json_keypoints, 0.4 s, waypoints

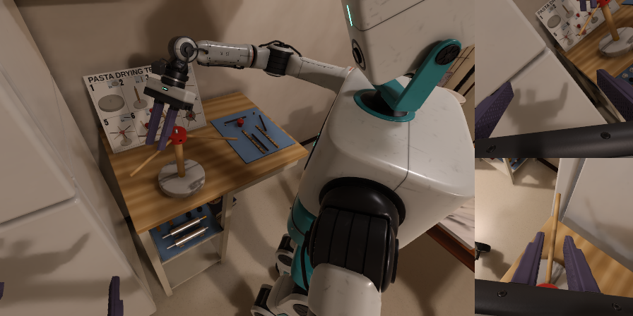R 540 103 255, 0 57 -82, 100 0 0, 30. L 383 460 317, 74 -58 -33, -67 -61 -43, 128. Base. Camera 143 439 716, 28 -64 -72, -88 -48 9
{"right": {"points": [540.1, 34.5, 353.3, 515.3, 102.7, 254.6, 565.0, 102.5, 254.5]}, "left": {"points": [293.7, 529.9, 357.1, 333.5, 415.3, 285.2, 432.3, 505.1, 349.2]}, "base": [0.0, 0.0, 0.000]}

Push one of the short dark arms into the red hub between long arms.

{"right": {"points": [517.5, -4.2, 396.7, 503.3, 66.0, 297.3, 552.3, 57.7, 296.8]}, "left": {"points": [293.4, 530.0, 357.2, 333.2, 415.4, 285.3, 432.0, 505.2, 349.3]}, "base": [-0.1, 0.0, 0.000]}
